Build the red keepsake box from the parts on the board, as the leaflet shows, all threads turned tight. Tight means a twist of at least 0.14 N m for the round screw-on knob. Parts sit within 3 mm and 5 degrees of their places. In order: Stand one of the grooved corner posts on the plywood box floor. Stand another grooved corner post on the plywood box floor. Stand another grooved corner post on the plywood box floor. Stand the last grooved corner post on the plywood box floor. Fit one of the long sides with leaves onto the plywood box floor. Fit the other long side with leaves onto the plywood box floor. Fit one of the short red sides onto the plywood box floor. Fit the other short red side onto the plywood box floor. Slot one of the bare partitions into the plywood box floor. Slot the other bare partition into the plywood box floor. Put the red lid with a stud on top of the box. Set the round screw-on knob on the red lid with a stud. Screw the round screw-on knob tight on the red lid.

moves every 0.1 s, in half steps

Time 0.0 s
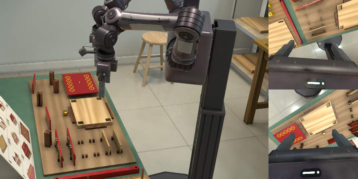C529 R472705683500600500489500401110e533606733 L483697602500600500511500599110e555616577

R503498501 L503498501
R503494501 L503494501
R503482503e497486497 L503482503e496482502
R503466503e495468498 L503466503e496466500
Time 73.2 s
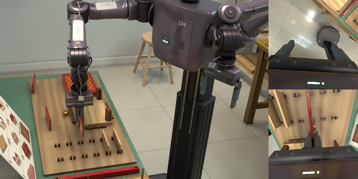C529 R458745621500600499404499471005e448649686 L581673550500600500426500567110e644592594

R544486625e484484600
R544492625
R544496625
R542496625
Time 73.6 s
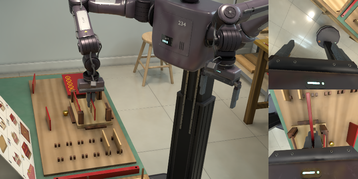C529 R467743648500600499404500471005e447647710 L581673550500600500426500567110e644592594

R542500625
R543502621
R539504607
R533506588
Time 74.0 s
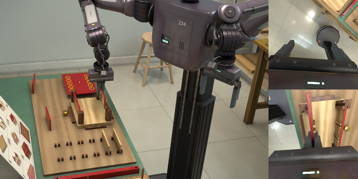C529 R476744673500600499404500471005e454648736 L581673551500600500426500567110e644592593

R524510562
R514510538
R505508517
R502504506
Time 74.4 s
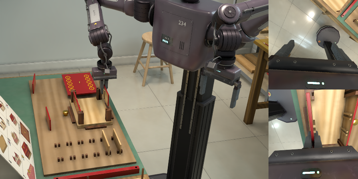C529 R479746680500600500404500471005e459649746 L581673550500600500426500567110e644591593

hold
hold
hold
hold
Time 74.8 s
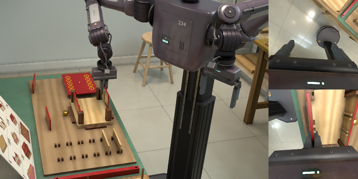C529 R479746680500600500404500471005e460649746 L581673550500600500426500567110e644592593

R503500501
R502500499
R502500499
hold
hold
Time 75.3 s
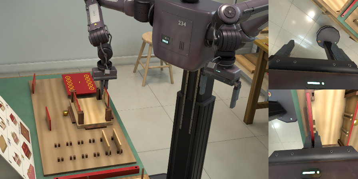C529 R479746680500600500404500471005e459649745 L581673550500600500426500567110e644592593

R503504501
R503512501
R502516499501498502500
R500516500
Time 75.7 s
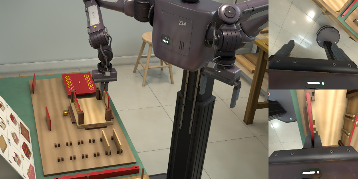C529 R479749680499600500405500470005e458649744 L581673550500600500426500567110e644592593

R501522502
R503530501
R501536502
R501538502
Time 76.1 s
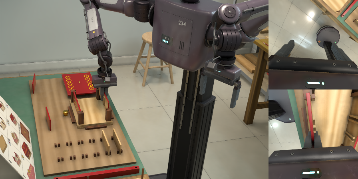C529 R479755680499600501405500470005e457651741 L581673550500600500426500567110e644592593

R501536502
R501532502e489504485
R503522501e490500482
R503514501
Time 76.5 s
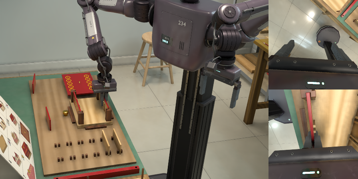C529 R479763680500600500405500470005e455652738 L581673550500600500426500567110e644592593

R501508502
hold
hold
R501500502500500500515
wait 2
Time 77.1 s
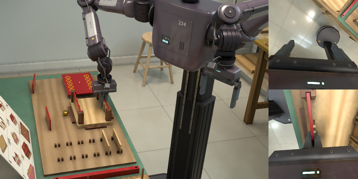C529 R479764680500600500405500470005e455652737 L581673550500600500426500567110e644592593

hold
hold
hold
hold
hold
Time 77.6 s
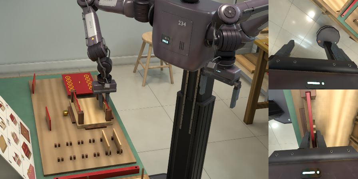C529 R479764680500600500405500470020e455652737 L581673550500600500426500567110e644592593

R503484501
R500466500
R491442495
R478426490
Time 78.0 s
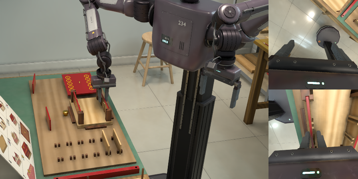C529 R477754679500600500405500470020e456650740 L581673550500600500426500567110e644592593

R443446472
R409476454
R392492446500498500500
R389496443500496500500
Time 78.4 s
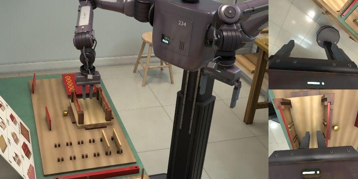C529 R460749670500600500405500470020e454649737 L581673550500600500426500567110e644592593

R392498446e473492437
R395498447500498500500e475488437
R395500447498498501500
R395504447
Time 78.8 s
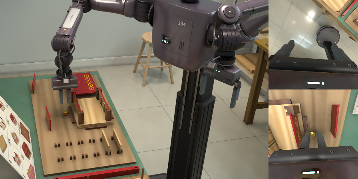C529 R435749658500600500405500468020e449647723 L581673550500600500426500567110e644592594

R406510453500498500500
R425516462
R450520475
R474518489499500503500
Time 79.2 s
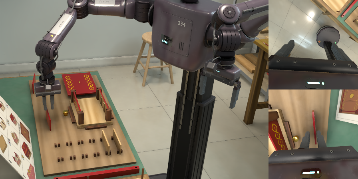C529 R418753648501600500406501467020e446649708 L581673550500600500426500567110e644592594

R491512499
R501506502
hold
hold
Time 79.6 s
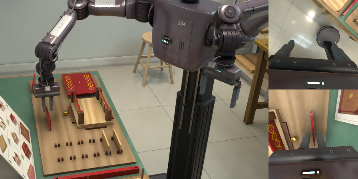C529 R417755648500600500406500467020e446650707 L581673551500600500426500567110e644592594

hold
R501506502500498500500
R503516503
R503532503
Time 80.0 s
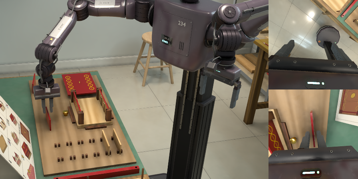C529 R417758648500600500406500466020e446651707 L581673550500600500426500567110e644592594

R503544501
R503544501
R503540501
R501528502
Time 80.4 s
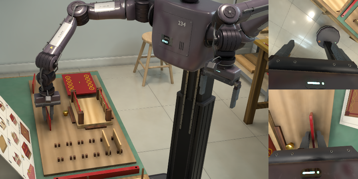C529 R417767648500600500406500466020e447656703 L581673550500600500426500567110e644592594

R501516502
R503506501
hold
hold
R501498502501500502480
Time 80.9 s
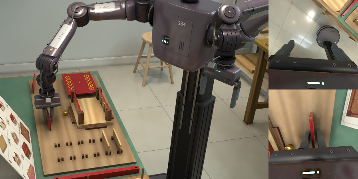C529 R417769649500600500406500466020e447657702 L581673550500600500426500567110e644592594

hold
R503498501500500500500
hold
hold
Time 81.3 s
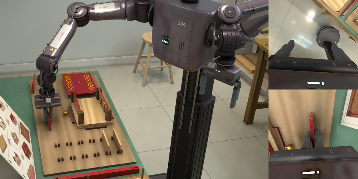C529 R417769648500600500406500466006e447657702 L581673550500600500426500567110e644592594

hold
hold
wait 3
R503482501500504500500
R504462500500514500500
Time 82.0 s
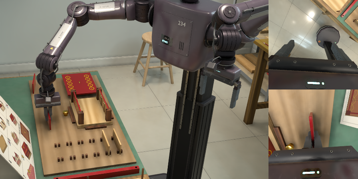C529 R417768649500600500406500467005e447656703 L581673550500600500426500567110e644592594

R516434502500534500500
R535416505500556500500
R565422505500572500500e502476547
R592438507500584500500e503484538
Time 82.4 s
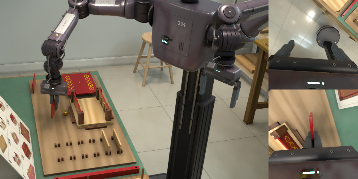C529 R428750649499600500401499514005e447651713 L581673551500600500426500567110e644592594

R607458507500592500500e504496531
R612474507500592500500e503500518
R613486506500592500500
R613490504499588498500
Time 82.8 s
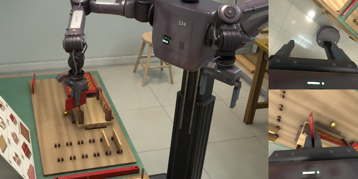C529 R449745650499600500428499569005e448650719 L581673550500600500426500567110e644592593

R603498508501576497500
R590502507500560500500
R565508505500540500500
R538510503499522498500
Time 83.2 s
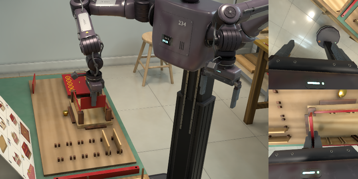C529 R469746651499600500466499594005e448653717 L581673550500600500426500567110e644591593

R519508503499510498500
R505506502500504500500
R501502502
hold
hold
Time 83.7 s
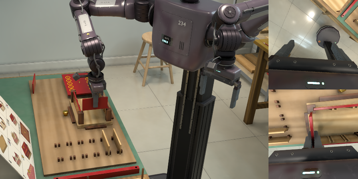C529 R471747651499600500470500596005e448654716 L581673550500600500426500567110e644592593

R501502502
R501508502
R501514502
R501516502499500498500
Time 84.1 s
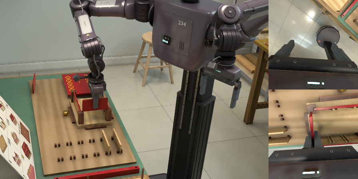C529 R471748651499600500470499596005e448655716 L581673550500600500426500567110e644592593

R501522502
R501530502
R501536502
R501538502
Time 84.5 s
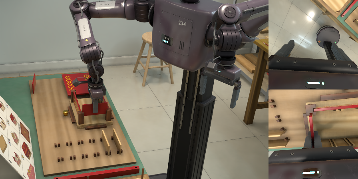C529 R471756651500600500470500596005e448657715 L581673550500600500426500567110e644592593

R501536502
R501532502e500508485
R501524502
R500514500
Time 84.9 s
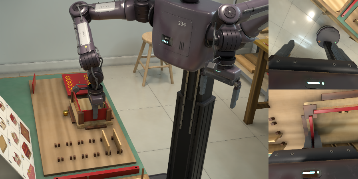C529 R471763651500600500470500596005e448659713 L581673550500600500426500567110e644592594

R503508501
hold
hold
R501500502500500500515
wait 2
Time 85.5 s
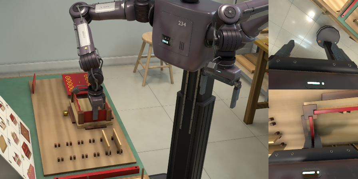C529 R471764651500600500470500596005e448660713 L581673550500600500426500567110e644592594

hold
hold
R501500502
hold
hold
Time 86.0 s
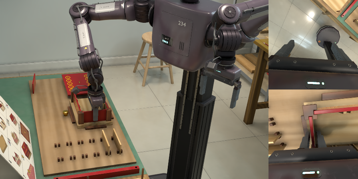C529 R471764651500600500470500596020e448660713 L581673550500600500426500567110e644592594

R501484502
R499466503
R494442507500504500500
R482426519500510500500
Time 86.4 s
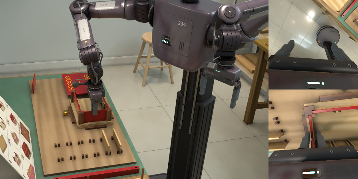C529 R469755652500600500473500596020e448657715 L581673550500600500426500567110e644592594

R454444546500520500500
R428474570500534500500
R415490582500542500500
R411496583500548500500
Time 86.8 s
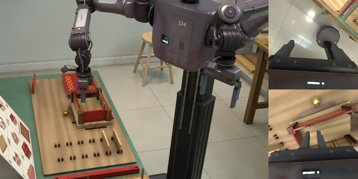C529 R453749667500600500500500600020e453652733 L581673551500600500426500567110e644592594

R412496581500552500500
R414496578500554500500
R415498577501556502500
R415498577501556502500
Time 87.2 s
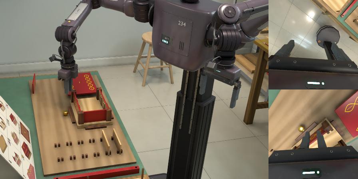C529 R434748685500600500541500591020e460649746 L581673550500600500426500567110e644592593

R416498579500558500500
R414498580500558500500
R414500578501558502500
R415500577501558502500
